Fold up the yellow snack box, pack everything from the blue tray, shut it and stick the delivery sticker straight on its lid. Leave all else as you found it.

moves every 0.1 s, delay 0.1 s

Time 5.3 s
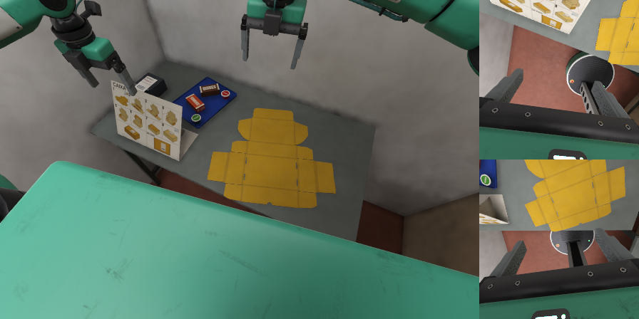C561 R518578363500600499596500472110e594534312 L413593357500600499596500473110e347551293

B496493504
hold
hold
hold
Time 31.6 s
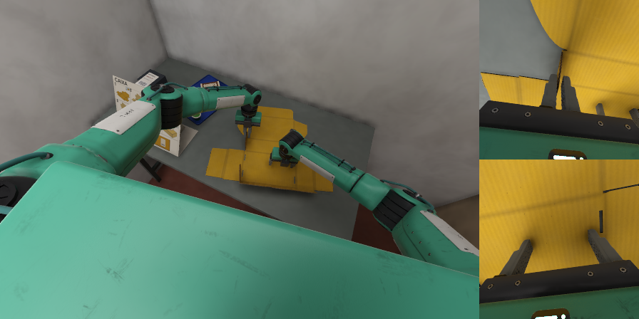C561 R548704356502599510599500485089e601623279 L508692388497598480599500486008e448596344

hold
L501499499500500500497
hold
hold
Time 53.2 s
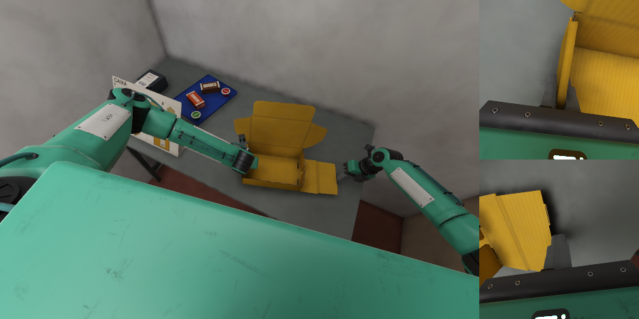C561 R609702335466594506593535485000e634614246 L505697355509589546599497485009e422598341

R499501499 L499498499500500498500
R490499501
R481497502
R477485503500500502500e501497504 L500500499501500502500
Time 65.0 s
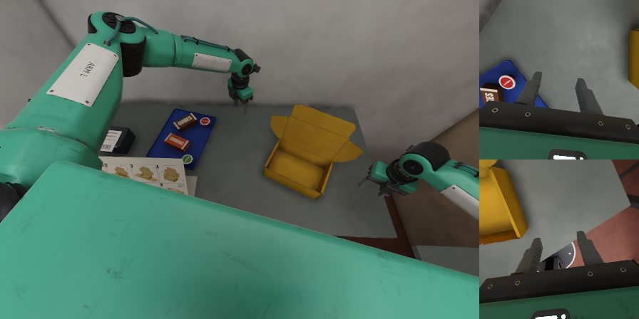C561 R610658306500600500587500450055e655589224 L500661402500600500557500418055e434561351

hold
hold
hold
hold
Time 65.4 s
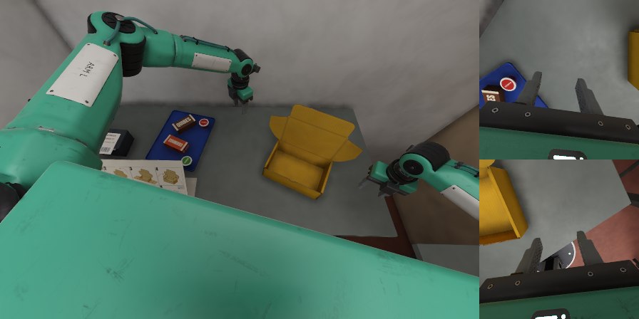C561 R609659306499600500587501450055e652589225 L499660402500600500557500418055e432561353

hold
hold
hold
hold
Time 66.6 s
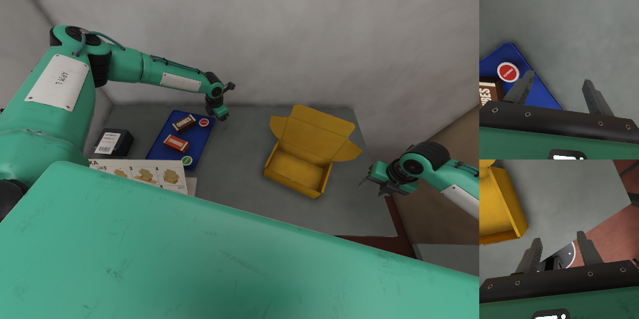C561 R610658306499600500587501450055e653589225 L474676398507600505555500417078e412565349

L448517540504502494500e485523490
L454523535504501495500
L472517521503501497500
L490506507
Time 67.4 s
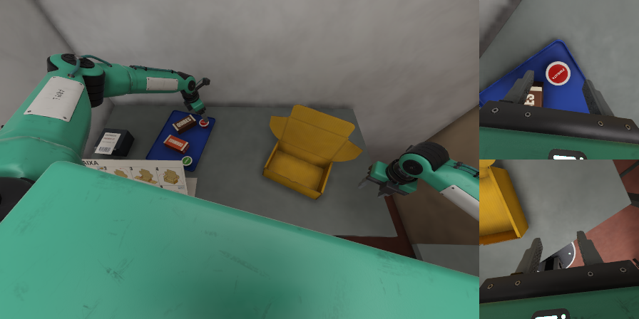C561 R610659306499600500587501450055e653589225 L453685415516598510553500415078e404576344

L500499499
L502498499
hold
hold
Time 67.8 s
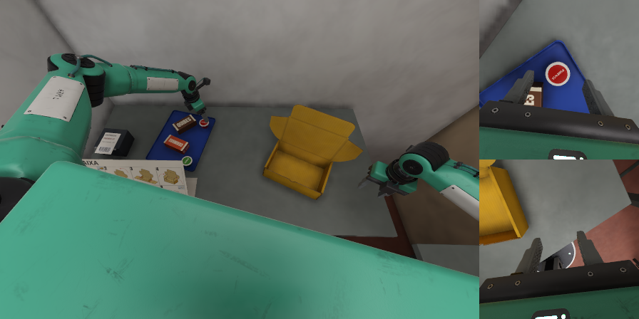C561 R610659306499600500587501450055e653589225 L454685415516598510553500415078e404576344

hold
L498516498
L498533497500500500497
L499536496
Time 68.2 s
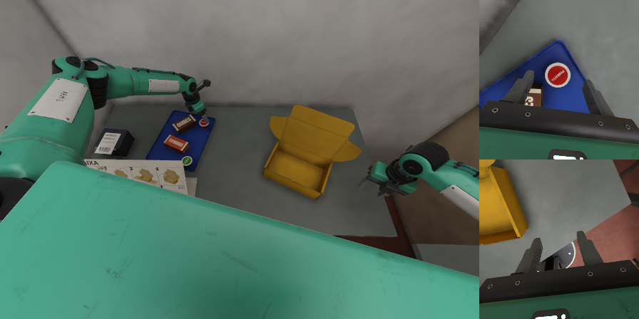C561 R610659306499600500587501450055e653589225 L453689414516598510553500415076e405578344

L499528498
L500514499
L499504498
hold
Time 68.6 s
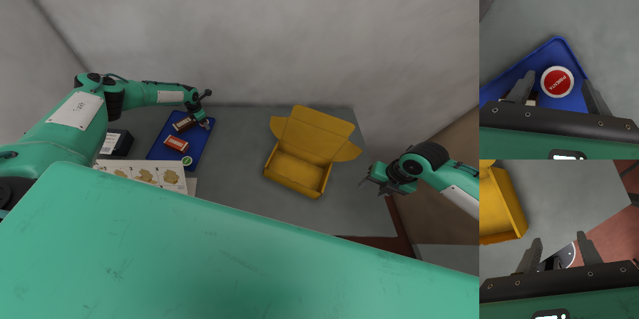C561 R610659306499600500587501450055e653589225 L453699414516598510553500415075e410588342

L500499498500500500497
L500499499500500500496
L500499499500500500497
hold
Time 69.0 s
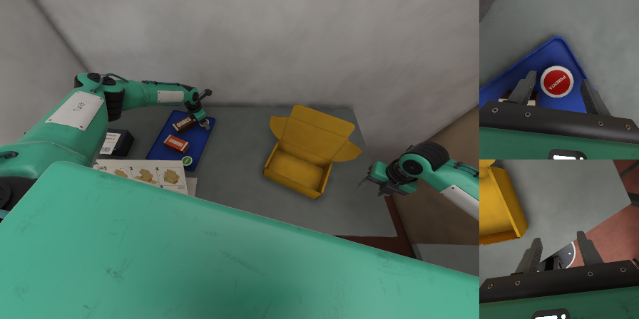C561 R610659306499600500587501450055e653589225 L453699414516598510553500415069e410588343

L500499499500500500497
hold
L499499499500500500497
hold
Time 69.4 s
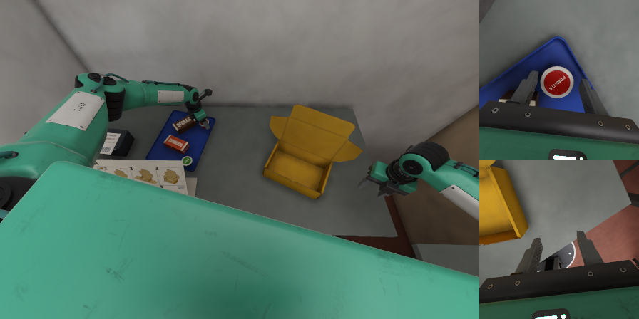C561 R610659306499600500587501450055e653589225 L453699414516598510553500415063e411588343

L499499498500500500497
L500499498
L500498499500500500497
hold
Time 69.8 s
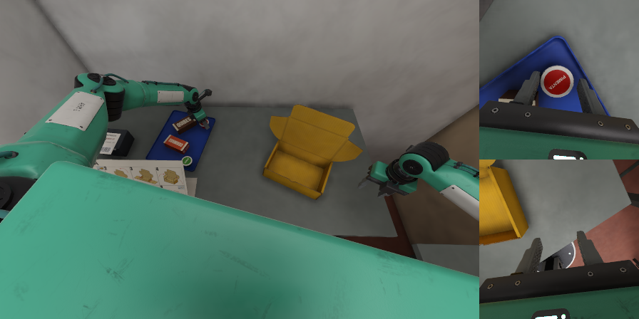C561 R610659306499600500587501450055e653589225 L453699414516598510553500415057e410588343

L500499499501500500497
Le504499502
L499499499500500500497
hold
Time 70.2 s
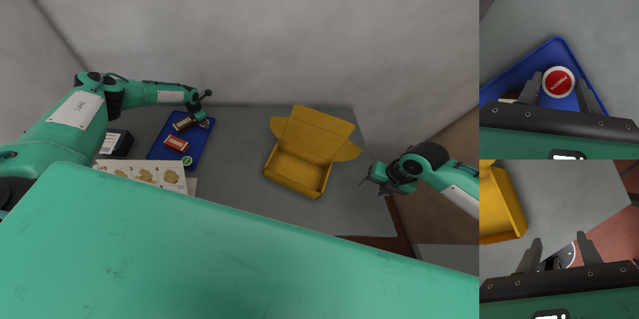C561 R610659306499600500587501450055e653589225 L453699414516598510553500415051e410587343

L500498499500500500497
hold
hold
L499499498
hold
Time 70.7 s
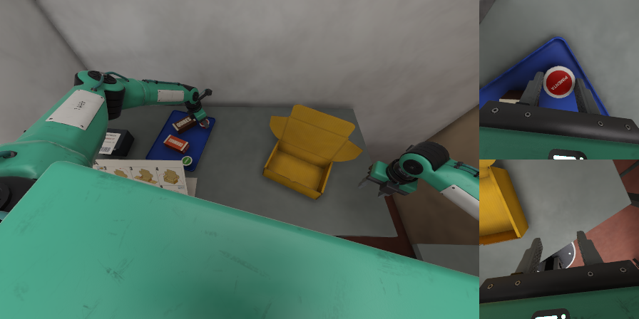C561 R610659306499600500587501450055e653589225 L453699414516598510553500415049e411586343

hold
hold
L501473498
L504449496
L514442488500499500500e481455505
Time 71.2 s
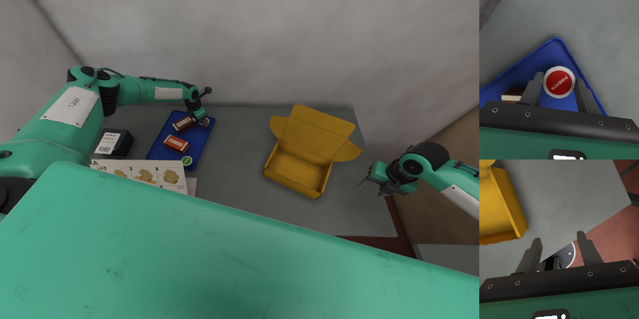C561 R610659306499600500587501450055e653589224 L454692413516598510553500415049e409584343

L527453476500498500500
L539469469500495500500
L546484464499492500500
L549493461499491499500e519488509
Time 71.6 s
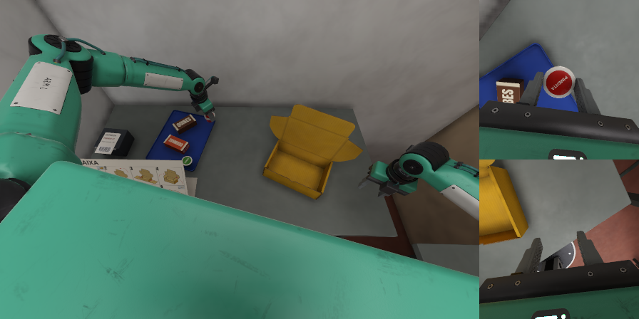C561 R610659306499600500587501450055e653589225 L466676404515598511558501418049e403567345

L549495461500490499500
L550496461500490500500
L551497463500490500500
L553497465499490500500e537501509
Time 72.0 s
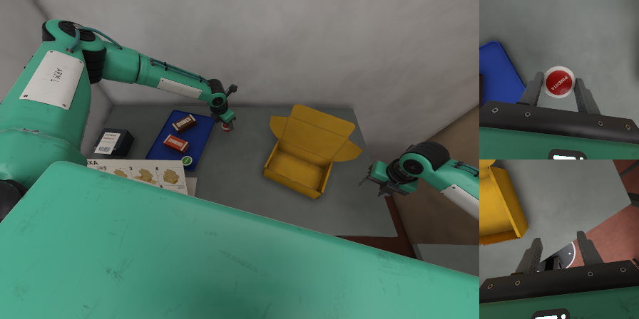C561 R610658306499600500587501450055e653589225 L488674388514598513568501427049e411562349

L553497467499490499500e543500509
L553497469500490499500
L554497470500490500500
L555496470500490500500
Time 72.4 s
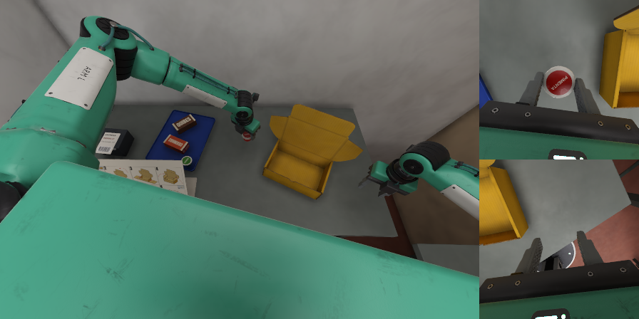C561 R610658306499600500587501450055e653589225 L510673374512598515578500438049e427562352

L556496471500490499500e552508500
L555497472500491499500e553508497
L555497473500491499500e551510494
L555498472e553513490
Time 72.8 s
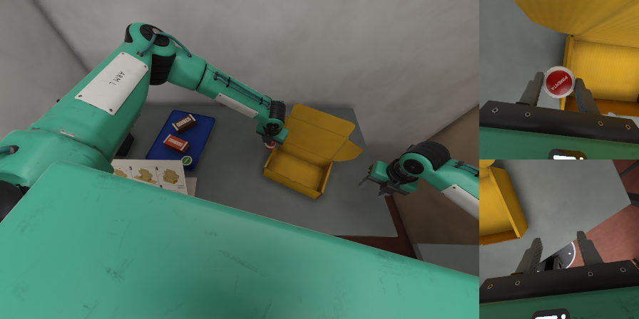C561 R609658306499600500587501450055e653589225 L534672363509598517586500450049e448566352

L554501473500498500500e551512487
L555506477e554518482
L552516482e551525478
L538532496e541533476
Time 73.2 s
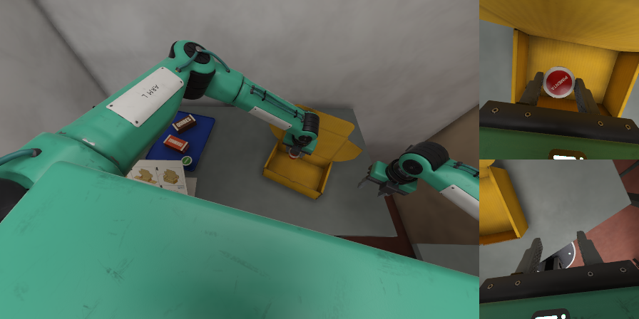C561 R609659306499600500587501450055e653589225 L558674352509598517588500453049e470572347

L520546509e529540476
L507548511e518539478
L499540505e512532482
L497528501
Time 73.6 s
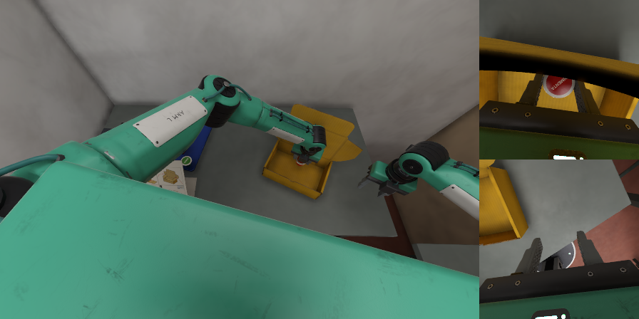C561 R609659307499600500587501450055e652589225 L567692354509598516588500453049e483586337

L498517500501500500509
L498508500
hold
hold
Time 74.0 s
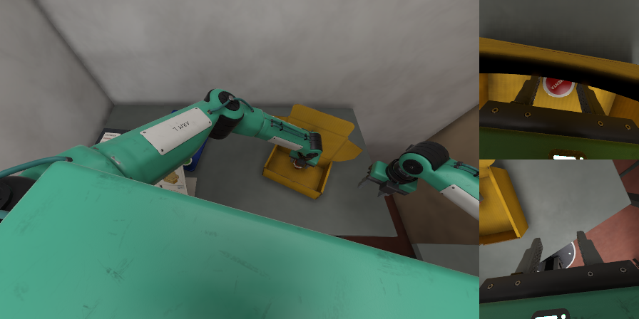C561 R609659307499600500587501450055e652589225 L567699354508598517588501453058e485592333

L498499500
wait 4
L498499500
L497499500
hold
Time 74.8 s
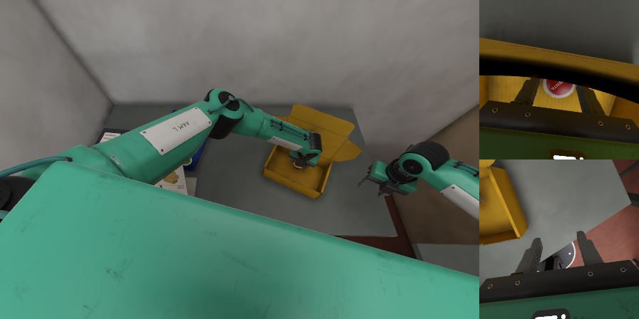C561 R609659307499600500587501450055e652589225 L566699355508598517588501453058e485592333

hold
hold
L497478495
L493457491e486469520
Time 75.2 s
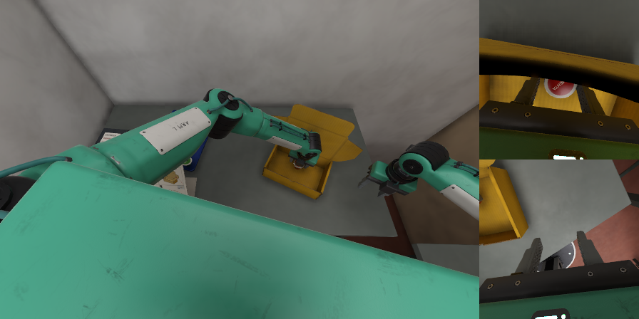C561 R609659307499600500587501450055e652589225 L566699354508598517588501453058e485592333

L486446496e479460525
L477448501e473462524
L459463508e459467524
L443481512e450478521
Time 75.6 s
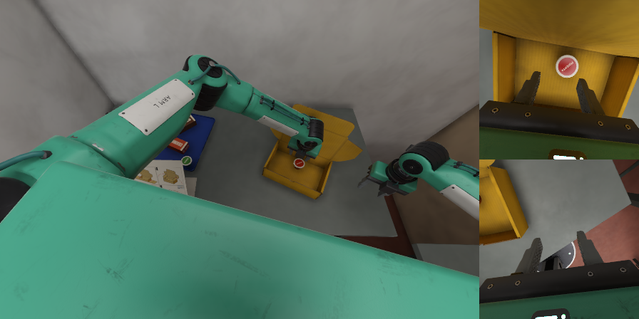C561 R609659307499600500587501450055e652589225 L559678354509598518588500453058e476578343

L434492514e444483518
L432495515499502500505e442485514
L433497515499513500500e441486510
L434498514500526500505e441483506
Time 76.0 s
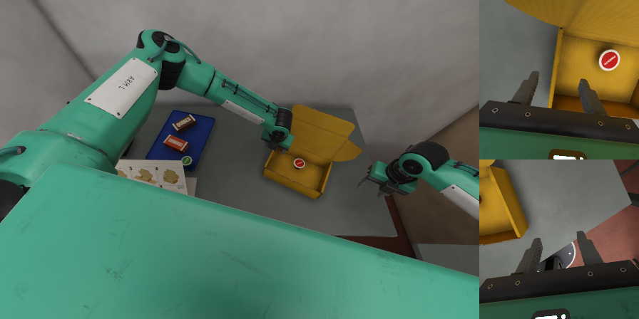C561 R609659306499600500587501450055e653589225 L532674360510598517587500450063e453568351

L434499512500532501500e439488501
L434498512500533501504e433498495
L433499510500533500500e431503489
L432500507500533500505e435502485
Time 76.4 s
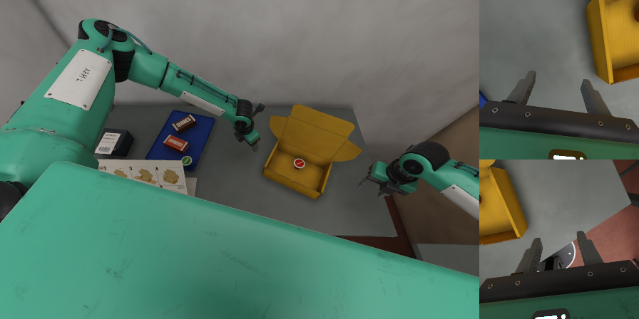C561 R609659306499600500587501450055e653589225 L505674366516598511555500417072e426563352

L433501503500533501500e441500482
L434502498500533501500e444504478
L434504492500533500500e446502475
L434505488501533500500
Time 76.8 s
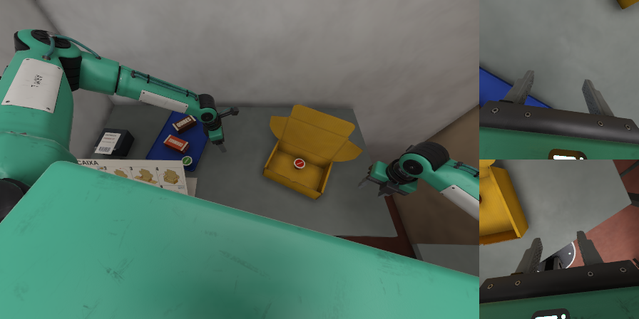C561 R610659306499600500587501450055e653589225 L477675366519598502511500401077e399564344

L435507484501533501500
L436509484500532501500e459506470
L439518484500526501500
L445524486500520500500
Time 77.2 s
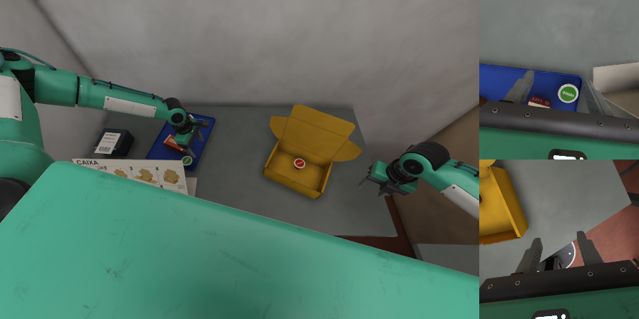C561 R610659307499600500587501450055e653589225 L450678361518598493465500406077e379564332

L467517491500511500500
L488506496
hold
hold
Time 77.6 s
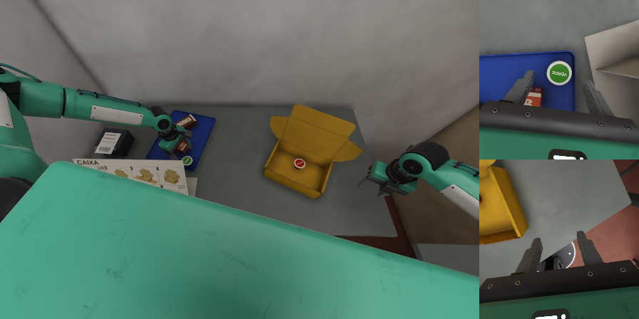C561 R610659307500600500587500450055e654589225 L439684358517598491453500412077e372567325

hold
hold
hold
L501500499
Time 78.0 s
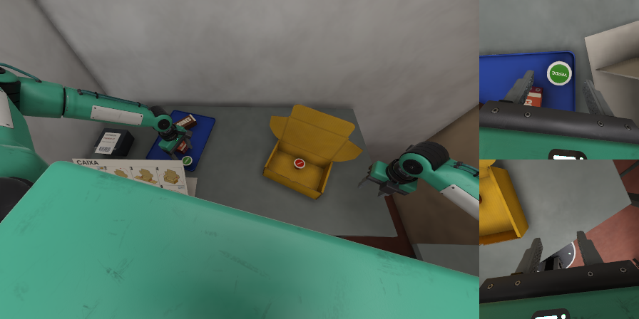C561 R610659307499600500587501450055e653589225 L438684358517598491453500412077e372567325

hold
hold
hold
L499516498
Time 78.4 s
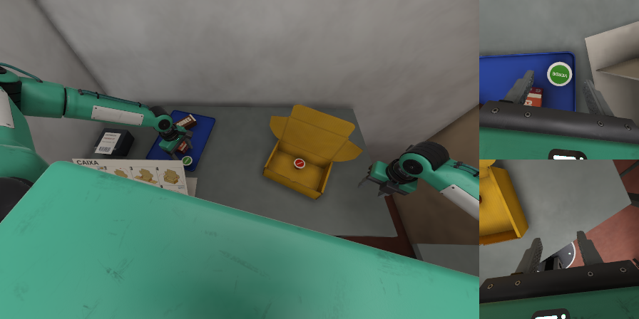C561 R610659307499600500587501450055e653589225 L439685358517598491453500412077e372567326

L498533497500500500497
L499535497e516518510
L500527499
L500514499
